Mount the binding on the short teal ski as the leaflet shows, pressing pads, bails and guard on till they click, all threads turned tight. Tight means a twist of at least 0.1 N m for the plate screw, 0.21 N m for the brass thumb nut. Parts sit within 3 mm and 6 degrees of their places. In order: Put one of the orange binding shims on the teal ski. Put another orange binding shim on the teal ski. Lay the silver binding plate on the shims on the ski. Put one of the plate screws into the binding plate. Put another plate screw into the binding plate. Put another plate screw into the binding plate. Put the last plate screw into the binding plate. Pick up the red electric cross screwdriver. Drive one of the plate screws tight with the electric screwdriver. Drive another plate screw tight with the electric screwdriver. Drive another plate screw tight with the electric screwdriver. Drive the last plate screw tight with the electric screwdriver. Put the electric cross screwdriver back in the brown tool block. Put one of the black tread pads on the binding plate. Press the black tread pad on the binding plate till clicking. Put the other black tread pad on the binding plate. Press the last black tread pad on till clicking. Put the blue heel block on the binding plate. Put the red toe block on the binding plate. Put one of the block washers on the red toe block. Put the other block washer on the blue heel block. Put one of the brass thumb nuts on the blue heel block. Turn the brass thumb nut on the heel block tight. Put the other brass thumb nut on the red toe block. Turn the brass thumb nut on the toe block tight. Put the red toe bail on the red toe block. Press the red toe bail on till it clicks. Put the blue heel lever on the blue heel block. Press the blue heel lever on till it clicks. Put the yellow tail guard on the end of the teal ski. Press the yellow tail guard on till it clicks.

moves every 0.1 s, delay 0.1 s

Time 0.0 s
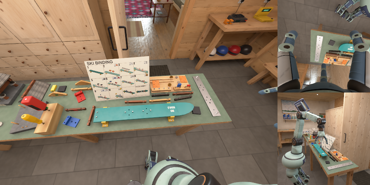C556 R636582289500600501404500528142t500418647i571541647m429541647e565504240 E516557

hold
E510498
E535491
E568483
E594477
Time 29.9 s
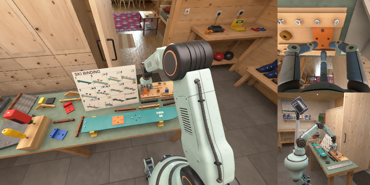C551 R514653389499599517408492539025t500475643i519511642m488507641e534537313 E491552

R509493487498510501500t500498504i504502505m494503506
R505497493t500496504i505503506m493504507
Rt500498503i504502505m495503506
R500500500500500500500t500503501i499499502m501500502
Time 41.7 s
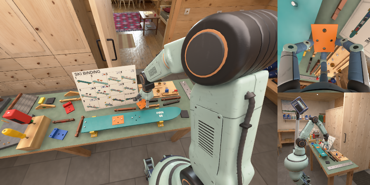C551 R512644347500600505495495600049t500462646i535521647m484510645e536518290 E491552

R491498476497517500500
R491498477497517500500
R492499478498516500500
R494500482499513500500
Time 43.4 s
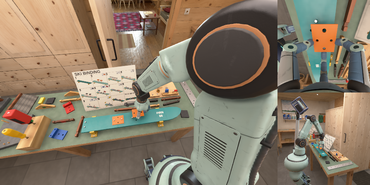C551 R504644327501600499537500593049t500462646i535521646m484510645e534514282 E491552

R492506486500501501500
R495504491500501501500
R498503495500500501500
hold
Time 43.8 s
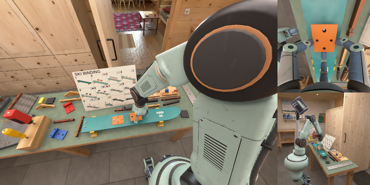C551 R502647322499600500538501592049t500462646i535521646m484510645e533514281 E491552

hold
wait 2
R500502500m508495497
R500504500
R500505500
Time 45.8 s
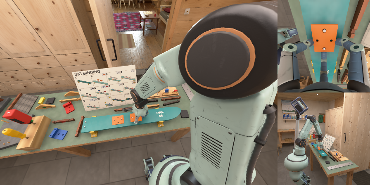C551 R501649322499600500538501593051t500461646i536522646m483510646e532515283 E491552

Rt500493500i507503500m490506500
Rt500489500i510505500m477513500
Rt500494500i506503500m480511500
Rt500499500i501500500m485508500
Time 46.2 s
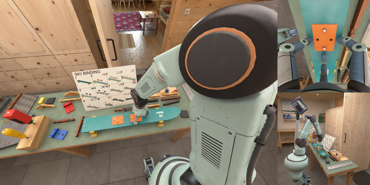C551 R501649322499600500538501593073t500452646i543525647m470518647e532515283 E491552

Rt500503500i496497500m492505500
Rm497502500
hold
hold
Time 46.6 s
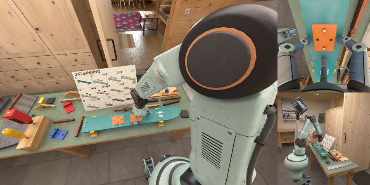C551 R501649322499600500538501593078t500453646i541523647m459524646e532515283 E491552

Ri499500500
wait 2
R500498500m500499500
R500496500
R500490500
R501486500t500494500i505503500m495503500
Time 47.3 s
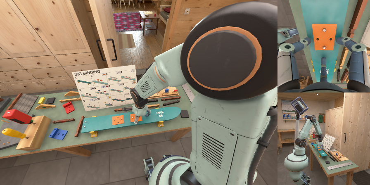C551 R501648322499600500538501593078t500454646i540523647m459523646e532514282 E491552

R505487502500501499500t500482500i515509500m485509500
R511490505500502499500t500480500i517510500m483510500
R523492510500506500500m487508500
R535493515500509500500
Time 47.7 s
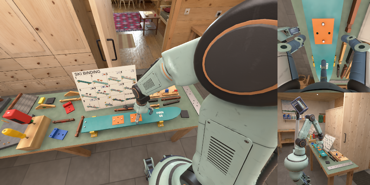C551 R505643324499600500540501592111t500436647i554531647m445531647e535512279 E491552

R544494519500511500500
R548494521500512499500i501501500
R550493522500513499500
R550493523500513499500
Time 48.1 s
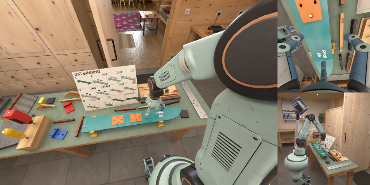C551 R524640332499600500555501583118t500433646i558534647m442534647e542511278 E491552

R551494523500512499500
R551495522500512499500
R550496522500513499500
R550498523501513499500
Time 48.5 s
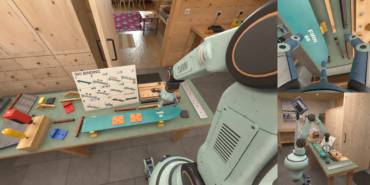C551 R546637342498600499570502572119t500433646i558534647m442534647e549511281 E491552

R552499523500513498500
R551500522500513498500
R550503522500513499500
R551505523501512499500
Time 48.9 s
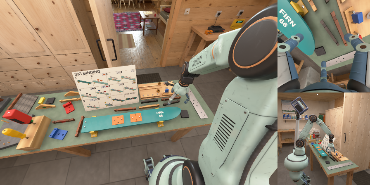C551 R568637351499600499582501557119t500433646i558534647m442534647e556515287 E491552

R551507523501512499500
R551509522500513499500
R550511522500513499500
R550511523501512499500
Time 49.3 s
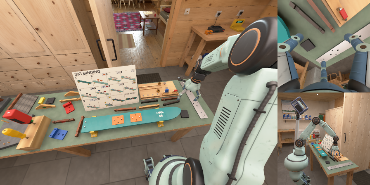C551 R590640361499600500591501540119t500433646i558534647m442534647e565521296 E491552

R549510522501512499500
R548511521500512499500
R544512520500511499500
R537513517501510499500
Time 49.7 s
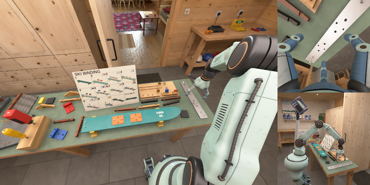C551 R612645370499600499597501523119t500433646i558534647m442534647e577532305 E491552

R525513511501506499500
R514512506501503499500
R505509503
R501507501
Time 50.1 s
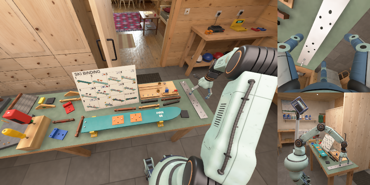C551 R621650374500600500599500515119t500433646i558534647m442534647e584540310 E491552

hold
hold
R499500500
hold
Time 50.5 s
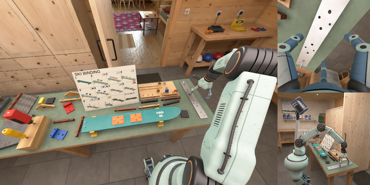C551 R621651374500600500599500515119t500433646i558534647m442534647e584541311 E491552

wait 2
R501501500
R501503499
R501508499499501500500
R502513499
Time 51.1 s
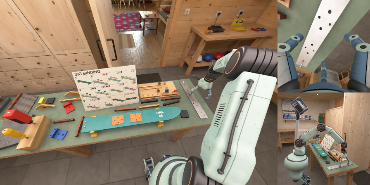C551 R621652374500600500599500515119t500433646i558534647m442534647e584541311 E491552

R502516499
R501516499
R500514500
R500512500
